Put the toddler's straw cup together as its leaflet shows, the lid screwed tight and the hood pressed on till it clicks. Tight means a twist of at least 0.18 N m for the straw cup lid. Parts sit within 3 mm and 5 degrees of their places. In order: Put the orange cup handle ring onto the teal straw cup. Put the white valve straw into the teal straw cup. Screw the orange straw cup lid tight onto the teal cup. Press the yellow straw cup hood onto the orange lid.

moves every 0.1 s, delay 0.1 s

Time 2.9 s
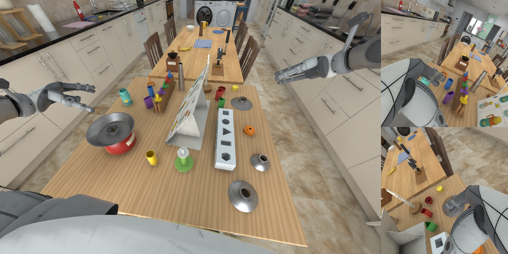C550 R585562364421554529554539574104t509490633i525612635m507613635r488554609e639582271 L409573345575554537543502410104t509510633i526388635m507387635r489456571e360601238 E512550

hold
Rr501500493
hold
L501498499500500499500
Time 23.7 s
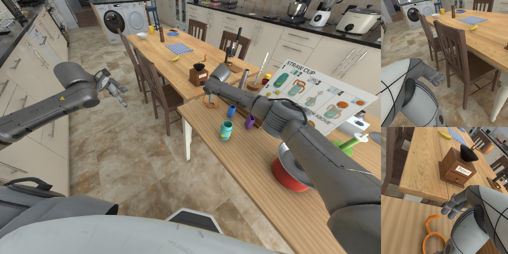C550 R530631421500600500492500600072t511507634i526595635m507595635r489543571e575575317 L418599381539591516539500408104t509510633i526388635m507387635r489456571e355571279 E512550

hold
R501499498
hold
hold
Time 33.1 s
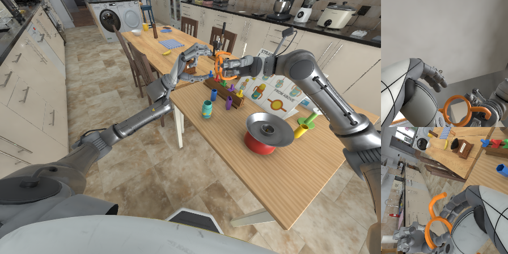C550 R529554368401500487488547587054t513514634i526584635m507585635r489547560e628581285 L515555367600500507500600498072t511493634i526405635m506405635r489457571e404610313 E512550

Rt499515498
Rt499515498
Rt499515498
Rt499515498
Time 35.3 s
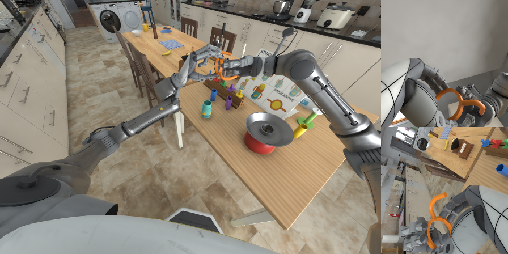C550 R529554368401500487488547587054t513514634i526584635m507585635r489547560e628582285 L525555367600501507499600499054t513485634i526415635m506414635r489456568e411610317 E512550

Rt499508500i500496500m500496500 Lt501485499r500499497
R500499499t500501500i500499500m500499500 Lt501485498r500499497
R501499499t500499500i500501500m500501500 Lt501485498r500499497
Lt501485498r500499497
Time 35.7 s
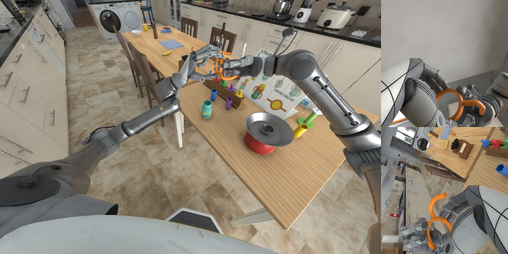C550 R529554369401500486488547587056t512513634i526585635m507585636r489547560e628581285 L525554367600501507499600499054t513485634i526415635m506415635r489455564e411610317 E512550

Rt500499500i500501500m500501500 Lt500485498
Ri500501500m500501500 Lt500485498r500499498
R501499499t499496500i500505500m500506500 Lt500485498r500499499
R504499499t499495500i500508500m500507500r500498505 L499499498t500485498r500499499
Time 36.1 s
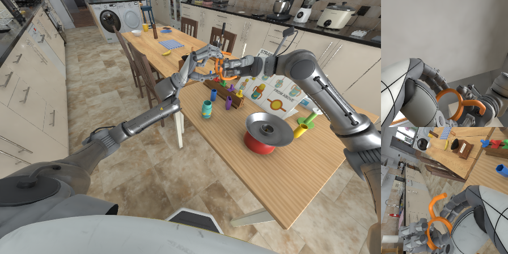C550 R530554369401500487488547587061t512511634i526588635m507589636r489547560e628581285 L525555367600501507499600499054t513485634i526415635m506415635r489454561e411610317 E512550

R513499500t499497500r500499505 L496499498t500485498
R524499502r500499506 L490499498t500485498
R534501502500500499500r500499505 L486501498499500502500t500485498
R542504501500501496500r500499505 L485504500498499505500t500485498
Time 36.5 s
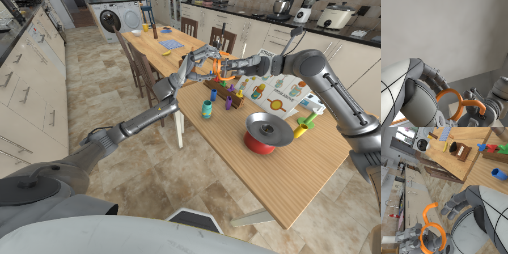C550 R540555370401500487488547587070t512507634i526594635m507594636r489545568e631581281 L521555367600503507497600499054t513485634i526415635m506415635r489453560e407609316 E512550

R547507498501502493500t501504500i500496500m500496500r500499504 L489506503497498509500t500485498
R549511495501503491500t501508500i500492500m500493500 L496510507495497513500t500485498
R550514493501504489500t502510500i500490500m500490500 L500512509494496515500t500485498
R549514491501505487500t502510500i500490500m500490500 L502513511494496516500t500485498
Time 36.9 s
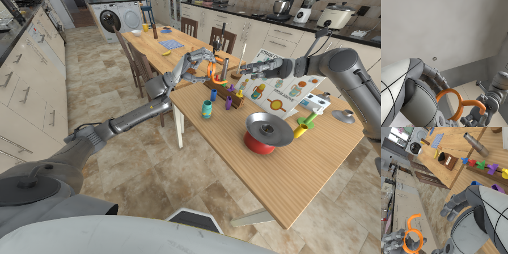C550 R561560368401513492499547588056t513515634i526586635m507587636r489544571e639577271 L519560370597521510480598491054t513485634i526415635m506415635r489453560e398601317 E512550

R549515491501505486500t502510500i500490500m500489500 L503513511494496517500t500484498
R548515491501504487500t502509500i500489500m500489500 L504514511493495518500t500484498
R549515491500504487500t501509500i500493500m500494500 L503514512493495518500t500485498
R549515492500505487500t501504500i500495500m500495500 L503514512494495517500t500485498
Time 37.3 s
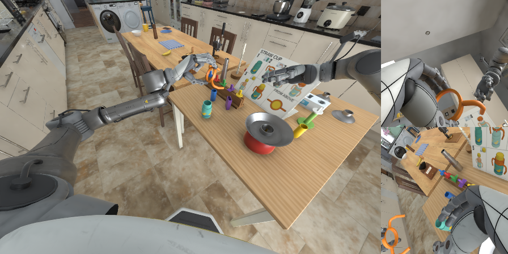C550 R584568365406533499515545588031t515527634i526573635m507573636r489544571e647572260 L520568376588547513456588479054t513485634i526415635m506415635r489453560e392585323 E512550

R548516492501505487500t500502500i500497500m500497500 L504514512494495517500t500485498
R548516491501504487500i499500500m500499500 L504513511493496518500t500484498
R548515491500504486500t500504500i500498500m500497499r500500499 L504513512493496518500t500484498
R547515491500505486500t500501500i500499500m500499500r500499500 L503514512494495518500t500485498
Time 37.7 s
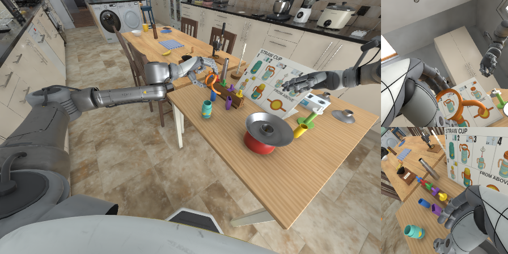C550 R606576362414551506530540587026t515529634i525571635m507571635r489544571e651567251 L522576382572569512437571468054t513485634i526415635m506415635r489453560e392563330 E512550

R548516492501505487500i500499500m500499500 L503514512494495518500t500485498
R548515491501504487500t500501500m500501500 L504514512493495518500t500485498
R547515492501504487500t500501500e504491487 L505514512493495517500t500484498
R547516493501505487500 L505514512494495517500t500484498
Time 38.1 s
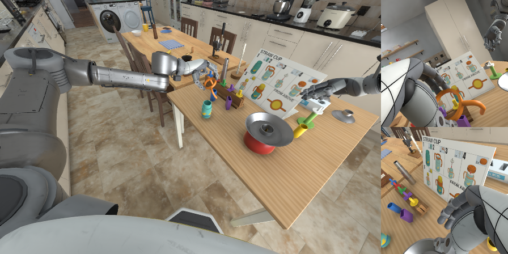C550 R628584359426566512542531585023t515531634i525570635m507570635r489543571e653563243 L523584388551586508425549456054t513485634i526415635m506415635r489453560e401538335 E512550

R546516497501505486500 L505515512494496518500t500485498
R545515504501505486500 L504515513494496519500t500485498
R544515511501505487500 L504515513493495518500t500485498
R543515517501505487500 L504516512493495518500t500484498
